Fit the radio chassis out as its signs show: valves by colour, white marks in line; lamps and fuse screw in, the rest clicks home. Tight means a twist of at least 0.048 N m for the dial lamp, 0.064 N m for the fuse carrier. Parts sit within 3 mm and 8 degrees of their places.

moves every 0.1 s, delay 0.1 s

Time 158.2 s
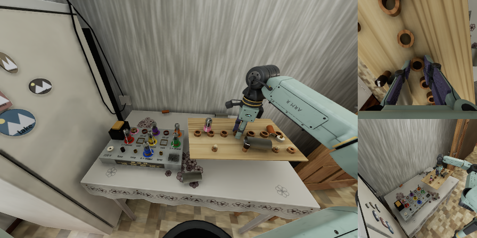C538 R569594345500600500541500591030e591556261 E520538

R530512494e501497486
R524518496e503506490
R519524497
R511527498
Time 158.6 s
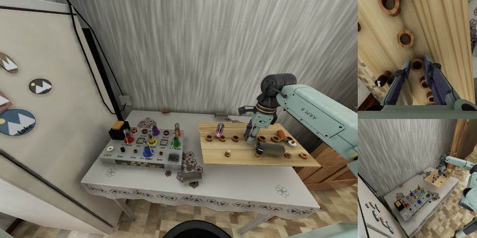C538 R582601343500600500541500591030e592557255 E520538

R505527498
R502526499
R501524499
R500521500
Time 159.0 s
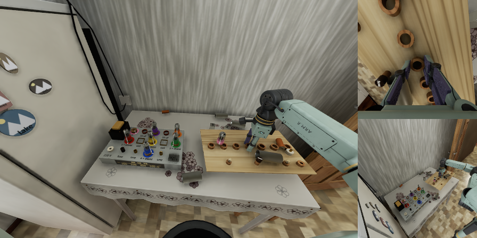C538 R585614342500600500542500591030e594563253 E520538

R500519500
R499517500
R500515499
R500512499
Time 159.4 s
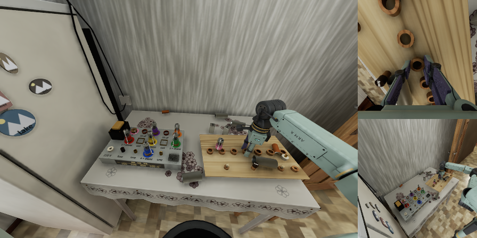C538 R586623342500600500542500591030e595568253 E520538

R500510500
R500508500
R499505500
R499502500
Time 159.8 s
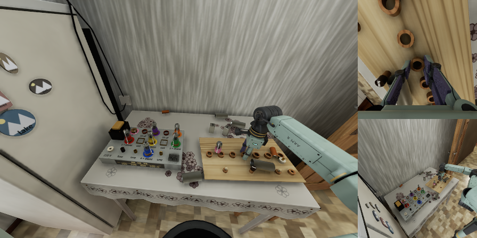C538 R586630342500600500542500591030e595571253 E520538

R500501500
hold
hold
hold
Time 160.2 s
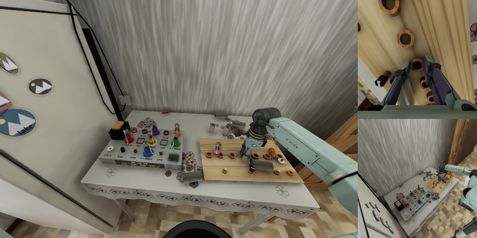C538 R586632342500600500542500591030e595572253 E520538

hold
hold
R500500500
R500502500
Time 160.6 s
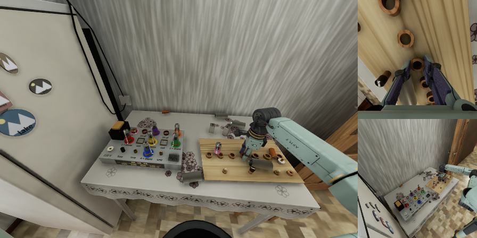C538 R586632342500600500542500591030e595571253 E520538

R500503499
R500502499
R500502500
R499502500
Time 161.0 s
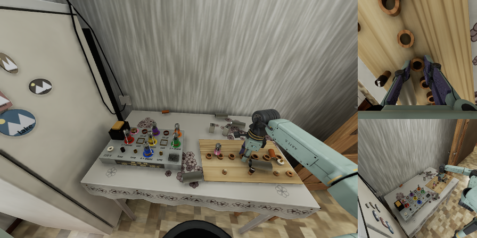C538 R586634342500600500542500591030e595572253 E520538

R499502500
hold
R500500500
hold
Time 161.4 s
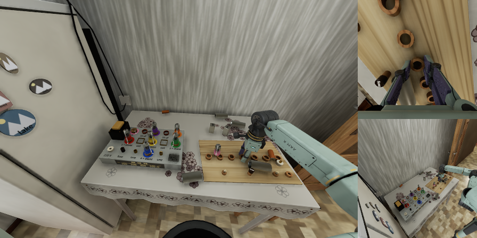C538 R586635342500600499542500591030e595573253 E520538

hold
R500499500
R500500500501500500511
R500499500
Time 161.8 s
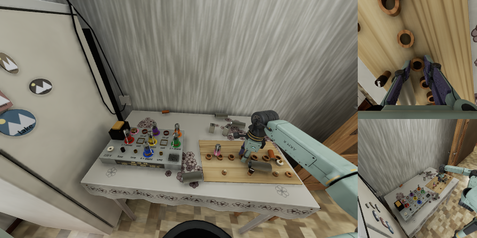C538 R586635342500600499542500591030e595573253 E520538

hold
R500500500500500500500
R500499500
R500494500
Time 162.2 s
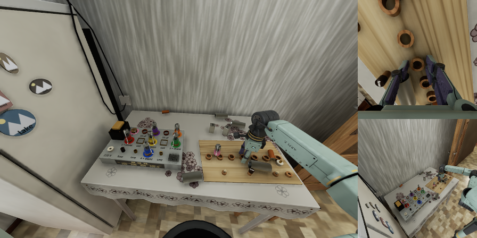C538 R586635342500600500542500591041e595573253 E520538

R500488500
R500482500
R500479500
R499478500
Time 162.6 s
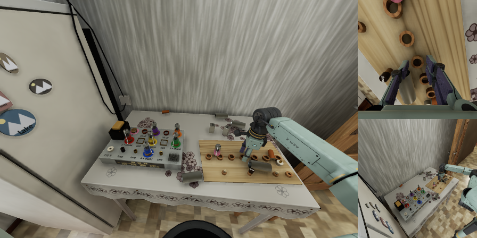C538 R586630342500600500542500591041e595571253 E520538

R499478500
R497478500500495500500
R494479501500490500500
R490481502499486500500
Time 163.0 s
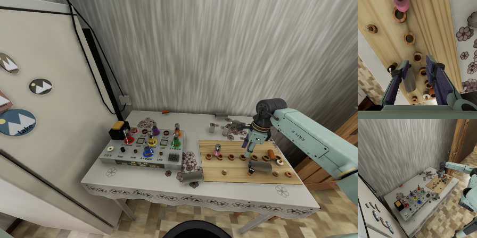C538 R585620342500600500539500592041e594566253 E520538

R487482503500484500500
R485485502500483500500
R483486502500482500500
R482488503500483500500
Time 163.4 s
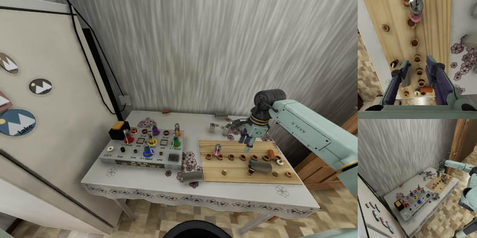C538 R579612343501600500516500599041e594563255 E520538

R480489503500483500500
R480492503499483501500
R480493503499483501500
R479495504500482500500
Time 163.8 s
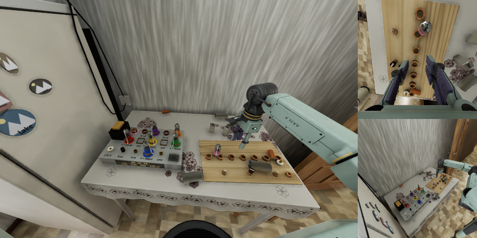C538 R571608345500600500490500600041e593561258 E520538

R478496503500482500500
R478497503500483500500
R478499504500483500500
R478501504500482500500
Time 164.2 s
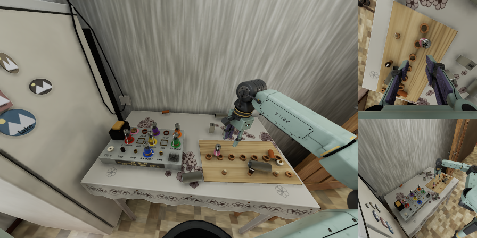C538 R562606346500600500464500593041e592561263 E520538

R480504503500483501500
R484510502500485501500
R489514502500487500500
R495512501500491500500
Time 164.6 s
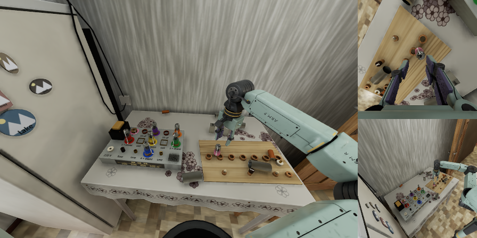C538 R554607348500600500444500583041e591563268 E520538

R499506500500495500500
hold
hold
R500500500
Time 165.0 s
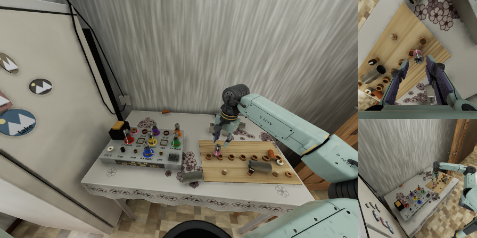C538 R552611348500600500435500576041e592565268 E520538

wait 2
R498505502497500497500e495488508
R496511504494500495500e491480515
R496517504e494489511
R499520501499500499500e500503503
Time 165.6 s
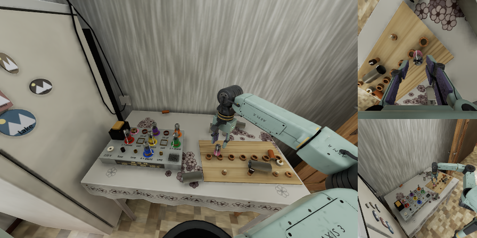C538 R551614349505600495435507575041e590561271 E520538

R502520498
R501520498
R501517499
R501512500
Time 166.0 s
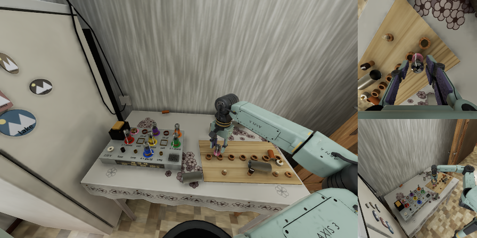C538 R551623349505600494435508575041e590563272 E520538

R500506500
hold
hold
R500500500500500500476
hold
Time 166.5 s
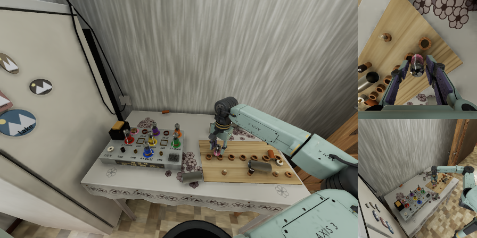C538 R551626349505600495435507575041e590565272 E520538

hold
hold
hold
hold
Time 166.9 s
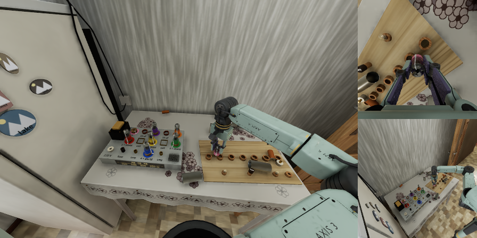C538 R551626349505600495435507575028e590565272 E520538

hold
hold
hold
hold
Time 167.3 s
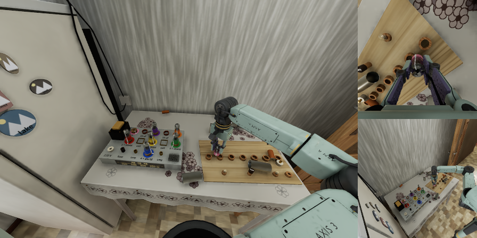C538 R551626349505600494435508575027e590565272 E520538

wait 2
R499500501498500498500
R499500501497500497500
R499500502496500497500
R498500502496500496500
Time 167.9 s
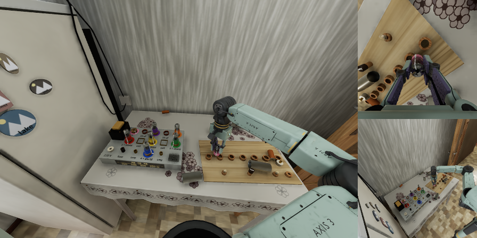C538 R551626349507599492435511575027e590564274 E520538

R498500502496500496500
R498500502496500496500
R498499502496500496500
R498499502496500496500
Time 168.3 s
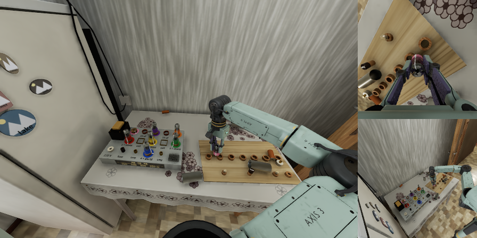C538 R550626350512598487436518574027e587562279 E520538

hold
hold
hold
hold
hold
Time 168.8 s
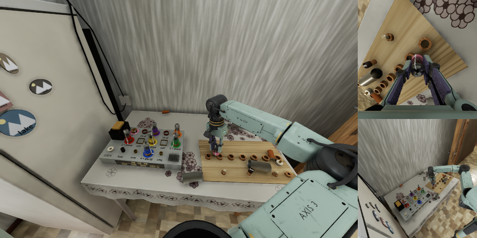C538 R550626350514598484436522574027e586562282 E520538

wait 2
R500498500497500497500
R499498501496500496500
R498498502495500495500
R498498502495500495500
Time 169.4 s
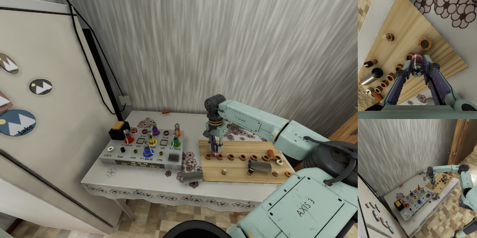C538 R550626350516597481436525573027e585561284 E520538

R498498502495500495500
R499498501495500495500
R499499501496500495500
R499499501496500496500
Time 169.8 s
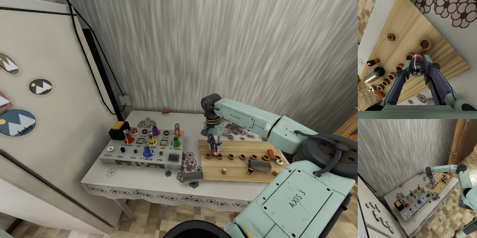C538 R549626351520595476438531572027e582560288 E520538

hold
R499499500497500497500e493494508
R499499500497500497500
R499498500497500497500e493492507
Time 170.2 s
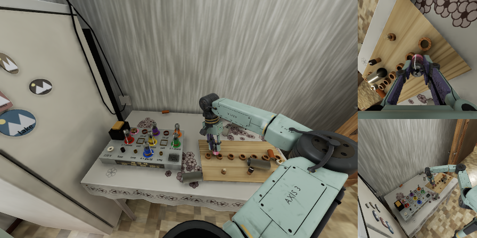C538 R549626352523594474439534571027e581559290 E520538

hold
R500498500
hold
hold
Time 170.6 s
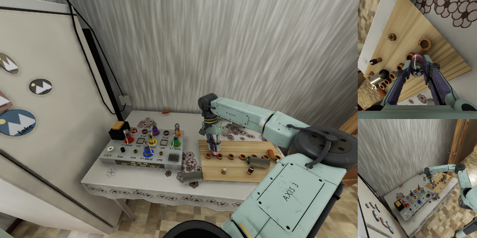C538 R548626352524593473439536571027e580557291 E520538

hold
hold
hold
hold
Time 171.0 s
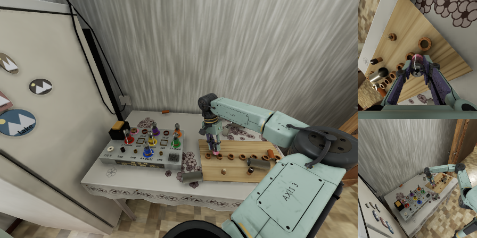C538 R549626352524593473439536571027e580557291 E520538

hold
hold
hold
hold
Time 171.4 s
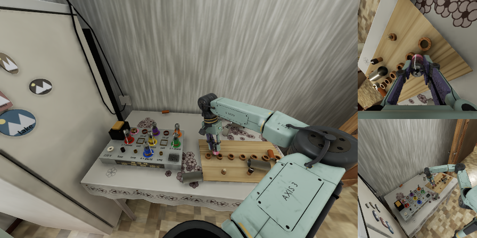C538 R549626352524593472439537570027e579557291 E520538

hold
R501499499500500500500
R501499499501500501500
R501499499502500501500
R500499499502500501500
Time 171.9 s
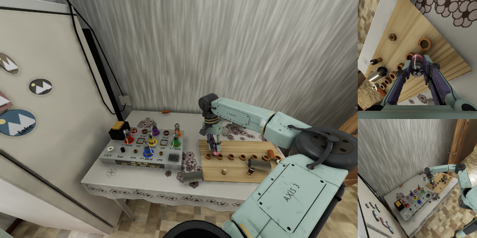C538 R549626351523594474439535571027e580558291 E520538

R500499499501500501500
hold
hold
R500498500500500500514
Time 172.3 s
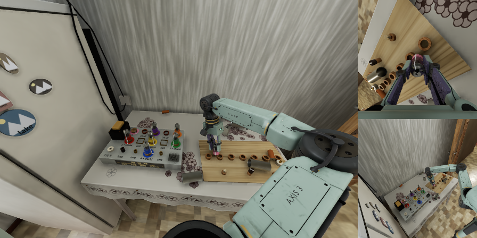C538 R549626351522594475439533572027e581558289 E520538

hold
hold
hold
hold
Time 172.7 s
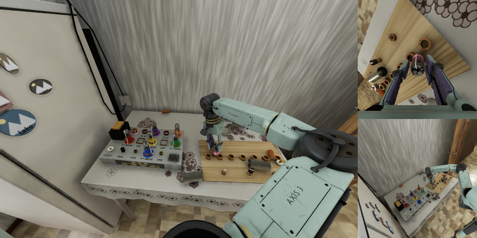C538 R549626351522594475439533572041e581558289 E520538

hold
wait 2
R499498501
R498492502
R497486504
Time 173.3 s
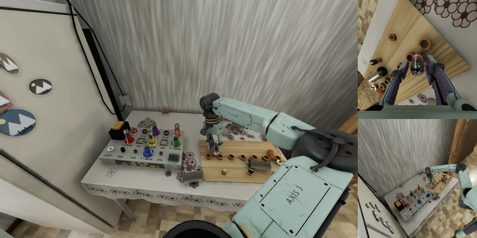C538 R549625351522594475439533572041e581557289 E520538

R496481505
R495477505
R494476506
R495478505503500502500
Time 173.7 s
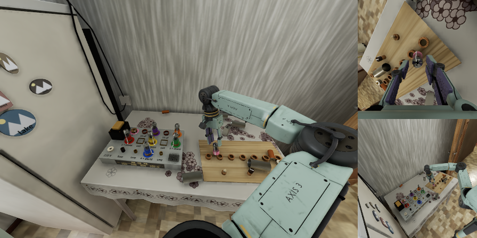C538 R547617353522594475439533572041e579554291 E520538

R497483503507500506500
R500486501510500509500
R500488501511500510500
R499490501511500510500
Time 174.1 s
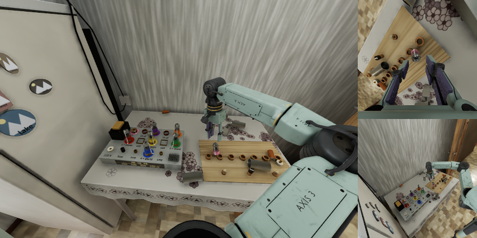C538 R546609355513598486436519574041e581552286 E520538

R499491501511500510500
R500490502508498508500
R501489504503493504500
R503490512501490501500
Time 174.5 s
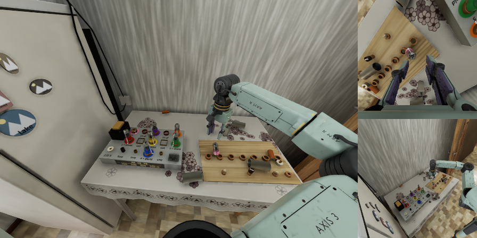C538 R546604356501600500433500574041e586555276 E520538

R505492522500489500500
R508494531500490500504
R509498537500490500500
R510503540500489500500
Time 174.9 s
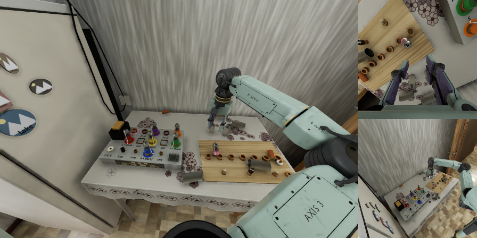C538 R548601366500600500422500563044e584555283 E520538

R511507541500489499500
R510510541501489499500
R510513539501490499500
R509518536501490499500
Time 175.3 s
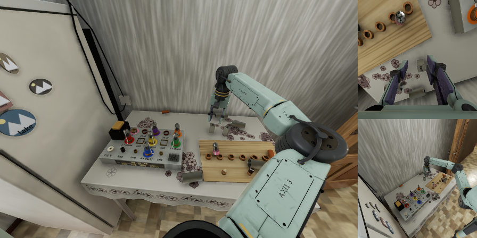C538 R553604384500600499413500549045e577558296 E520538

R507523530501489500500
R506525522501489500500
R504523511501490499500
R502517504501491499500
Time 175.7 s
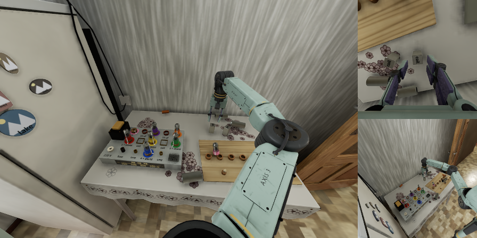C538 R556612394499600499407500536045e570564306 E520538

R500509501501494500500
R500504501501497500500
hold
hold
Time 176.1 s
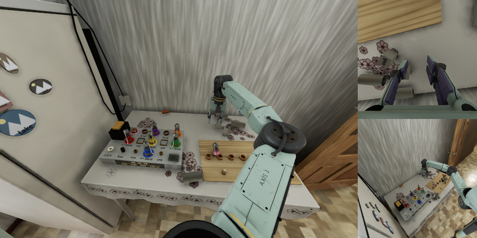C538 R556617396500600500404500527045e570567307 E520538

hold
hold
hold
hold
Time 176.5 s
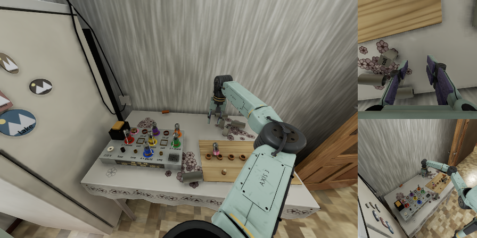C538 R556617396500600500404500527045e570567307 E520538

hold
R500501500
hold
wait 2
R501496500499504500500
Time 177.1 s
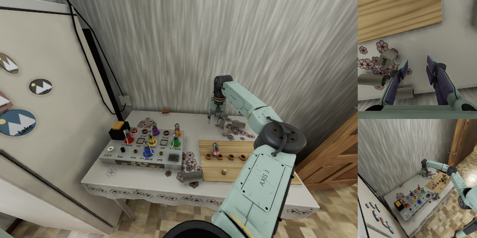C538 R556618396500600500404500527045e570567307 E520538

R502493500499510500500
R503492499500515500500
R504493499500518499500
R506494498500519499500
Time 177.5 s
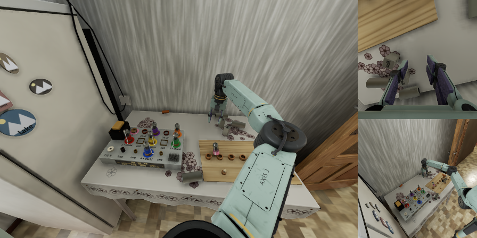C538 R557615395500600500410500543045e570566307 E520538

R506495498500519500500
R507495498500519500500
R508496498500519500500
R509497498500519500500
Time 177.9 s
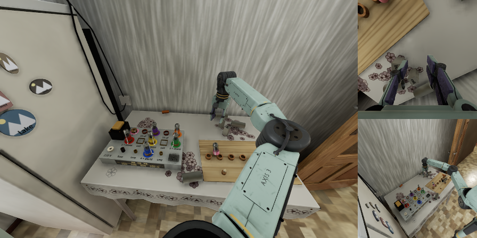C538 R560613395500600500426501567045e570564306 E520538

R509497498500519500500
R508497499500519500500
R508498499500519500500
R508499498500519500500
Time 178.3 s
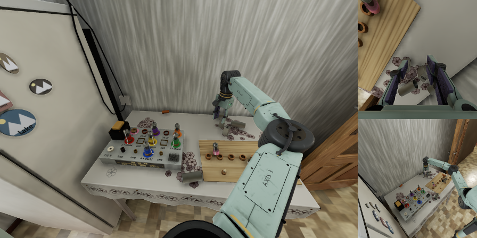C538 R564611394500600500448500586045e571563305 E520538

R509499498500519500500
R509499498500518500500
R508500498500519500500
R508500498500519500500
